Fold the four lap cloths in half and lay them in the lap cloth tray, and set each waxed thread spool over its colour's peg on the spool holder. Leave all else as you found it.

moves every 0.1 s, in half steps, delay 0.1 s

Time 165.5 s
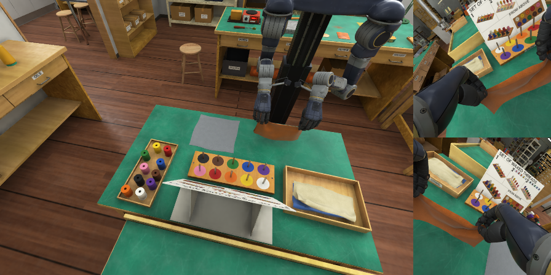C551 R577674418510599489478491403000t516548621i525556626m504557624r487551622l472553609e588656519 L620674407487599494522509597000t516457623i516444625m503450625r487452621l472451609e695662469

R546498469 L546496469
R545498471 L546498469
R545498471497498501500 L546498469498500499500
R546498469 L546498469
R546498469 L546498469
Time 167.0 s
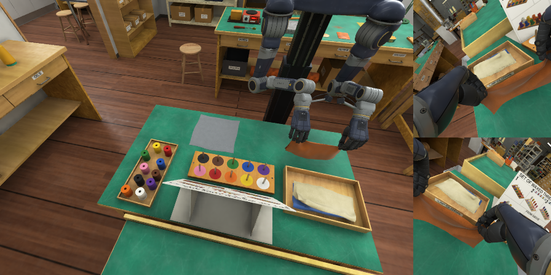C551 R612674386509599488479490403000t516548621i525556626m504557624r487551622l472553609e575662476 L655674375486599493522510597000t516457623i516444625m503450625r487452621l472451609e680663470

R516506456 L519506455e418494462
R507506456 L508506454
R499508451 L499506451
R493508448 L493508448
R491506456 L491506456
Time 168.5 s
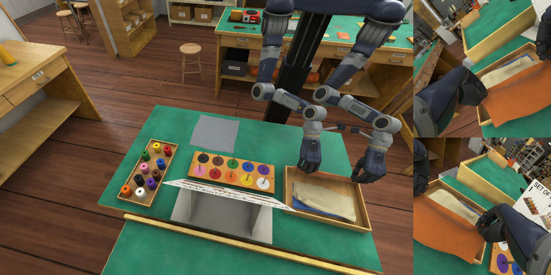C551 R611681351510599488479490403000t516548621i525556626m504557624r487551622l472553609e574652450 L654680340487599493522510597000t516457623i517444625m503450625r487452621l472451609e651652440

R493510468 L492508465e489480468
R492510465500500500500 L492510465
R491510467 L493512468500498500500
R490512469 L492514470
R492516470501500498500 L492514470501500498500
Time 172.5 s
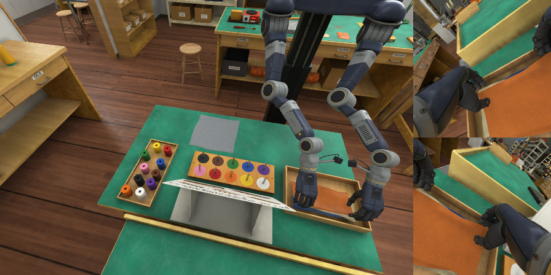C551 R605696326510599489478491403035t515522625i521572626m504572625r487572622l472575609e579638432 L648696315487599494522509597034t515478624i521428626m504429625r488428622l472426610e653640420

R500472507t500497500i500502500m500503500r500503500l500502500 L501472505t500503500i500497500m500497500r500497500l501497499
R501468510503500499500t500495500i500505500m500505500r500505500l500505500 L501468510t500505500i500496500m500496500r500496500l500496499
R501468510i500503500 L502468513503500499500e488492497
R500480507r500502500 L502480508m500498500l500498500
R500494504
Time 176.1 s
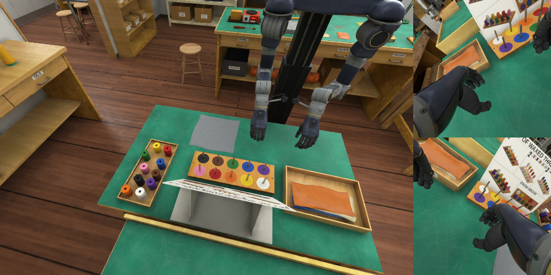C551 R569691412513599501478504402047t515516625i521577626m504578625r487578622l473580609e590659508 L613690401490599506521497598047t514484624i521423626m504422625r488422622l472420609e684663469

R474512524502500501500 L474512524
R484508516 L484508516
hold
R500500504 L500500504
hold
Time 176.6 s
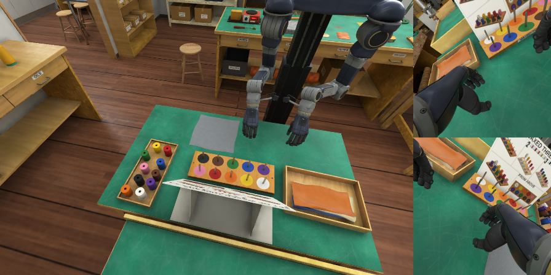C551 R564693417512599502478505402047t515516625i521578626m504578625r487578622l473580609e592659510 L608693406489599507521496598047t514484624i521423626m504422625r488422622l472420609e683663469

hold
L502498501501500498500
hold
hold
R502500501 L501500503
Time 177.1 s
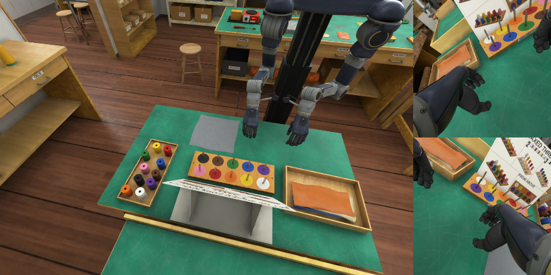C551 R564693417512599502478505403047t515516625i521578626m504578625r487578622l473580609e593659510 L608693406490599507521495598047t514484624i521423626m504422625r488422622l472420609e682663470

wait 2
R502498501
hold
B500497500
B500490500
B500479500
B500468499
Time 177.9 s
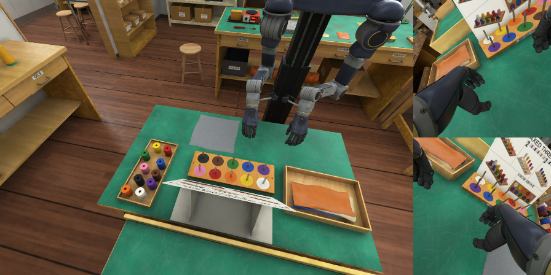C551 R562693417512599502478505403047t515516625i521578626m504578625r487578622l473580609e591659510 L606693406490599507521495598047t514484624i521423626m504422625r488422622l472420609e681663470

B500459499
B500451499
B500445499
B500441499
B499440499
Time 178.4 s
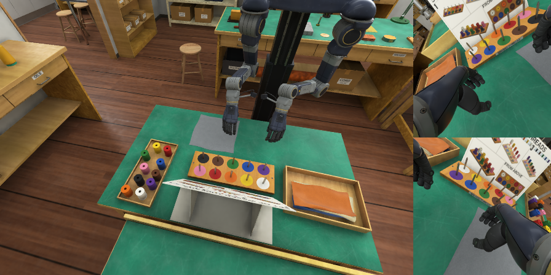C551 R532693424512599502478505403047t515516625i521578626m504578625r487578622l473580609e561659517 L576693413490599507522495597047t514484624i521423626m504422625r488422622l472420609e650663476

B499440499
B500442499
B500446499
B500453499
B500461499
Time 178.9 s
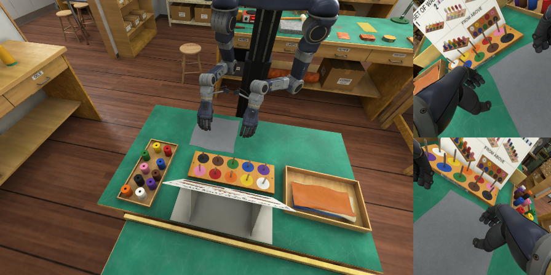C551 R500693431513599502477505403047t515516625i521578626m504578625r487578622l473580609e530659524 L545693420491599507522495597047t514484624i521423626m504422625r488422622l472420609e620663483

B500470499
B500480500
B500491500
hold
hold
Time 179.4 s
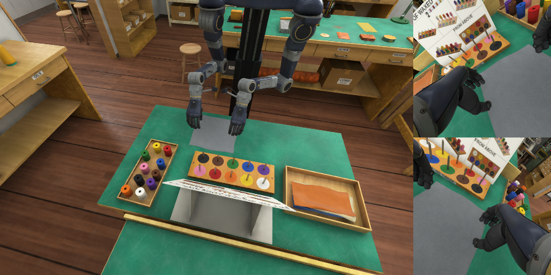C551 R491693433513599502477505403047t515516625i521578626m504578625r487578622l473580609e521659526 L536693422490599507522495597047t514484624i521423626m504422625r488422622l472420609e611663485

hold
hold
hold
hold
hold
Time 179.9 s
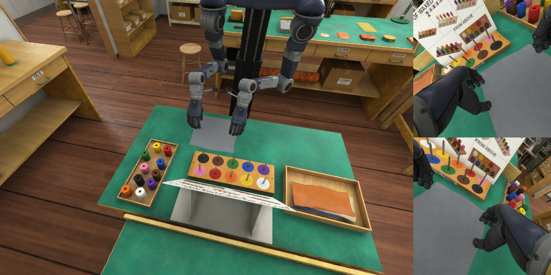C551 R492693433513599502477505403047t515516625i521577626m504578625r487578622l473580609e521659526 L536693422490599507522495597047t514484624i521423626m504422625r488422622l472420609e611663485

hold
R502504501 L503504502
R501510503 L502510504
R501516505 L501516505
R500522507 L500522507
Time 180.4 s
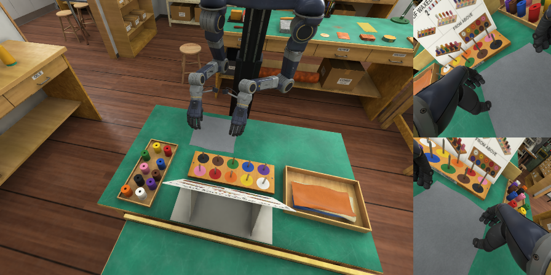C551 R492695433512599502477505403047t515516625i521578626m504578625r487578622l473580609e521659526 L536695422490599507522495597047t514484624i521423626m504422625r488422622l472420609e612663485

R500528507 L500528507502500501500
R500530507502498501500 L502532508
R502532508 L503534506
R502532508 L503532506500498500500
R501524505 L501522505
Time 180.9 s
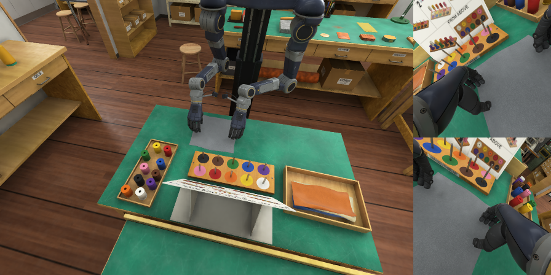C551 R492704435512599503478506403047t515516625i521578626m504578625r487578622l473580609e523658529 L536704424490599508522494597047t514484624i521423626m504422625r488422622l472420609e616663484

R501514503 L500514504
R499508502500500500500 L501510503
R501506503 L502508501
R502504501 L502504501
R502504501 L502504501
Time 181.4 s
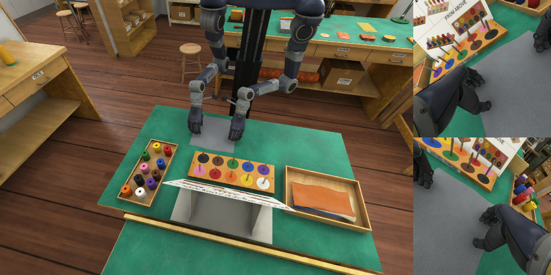C551 R492707435512599503478506403047t515516625i521578626m504578625r487578622l473580609e523657529 L536707424490599508521494597047t514484624i521423626m504423625r488422622l472420609e617663484

hold
hold
R501502505 L502502504m500499501
R503502506 L503502506
R504502509m501500501 L503504511
R504502514 L504504514
